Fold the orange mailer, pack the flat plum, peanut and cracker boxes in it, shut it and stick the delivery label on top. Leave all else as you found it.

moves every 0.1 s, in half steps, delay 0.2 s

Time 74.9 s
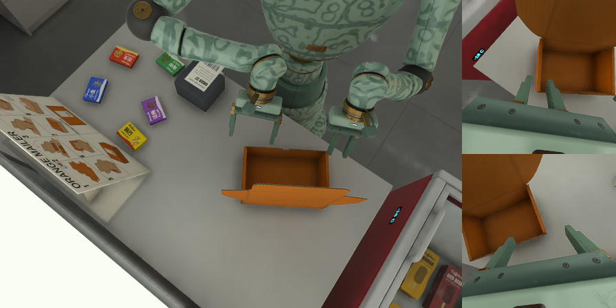C571 R512704337488587451403499522100e450648386 L569705325489587452403501523029e628698377

hold
hold
hold
hold
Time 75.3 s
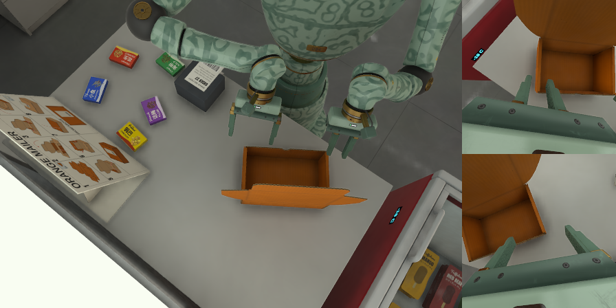C571 R512704336488587451402499522100e450648386 L569705324489587452403501523029e628698377

hold
Re500514504
Re502540511
Re504560517
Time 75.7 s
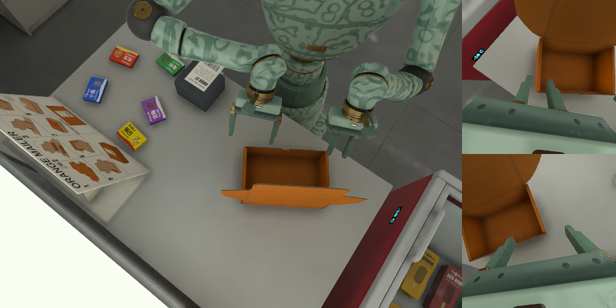C571 R512704336489587451402500522100e450649387 L569705324489587452403501523029e628698377

Re507564520
Re512564519
Re516564521
Re520564520
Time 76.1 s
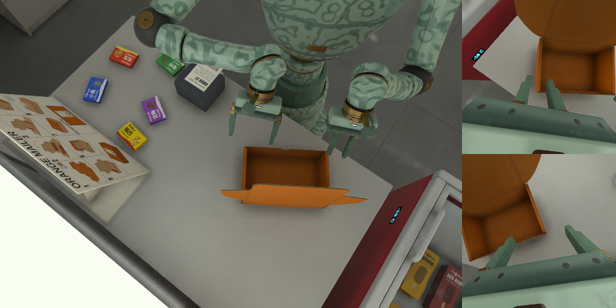C571 R511704336489587452402500522100e451659390 L569705324489587452403501523029e628698377

Re526564522
Re528562521
hold
Re507512505
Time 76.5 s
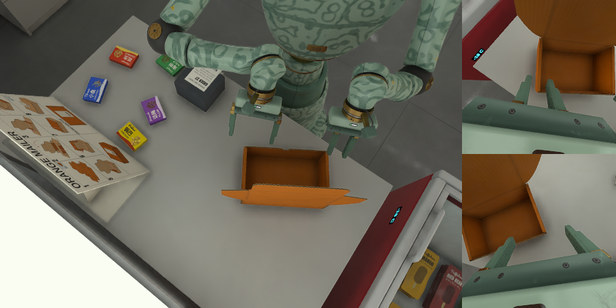C571 R511704336489587452402500522100e457676396 L569705324489587452403501523029e628698377

hold
hold
R488502510503502499500
R468504522
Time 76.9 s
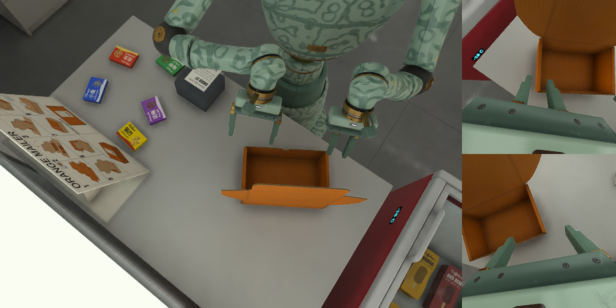C571 R511704336489587451402499522100e458678396 L569705324489587452403501523029e628698377

R444508536507502498500
R422510550510504497500
R412510557510504495500
R412510559512504496500
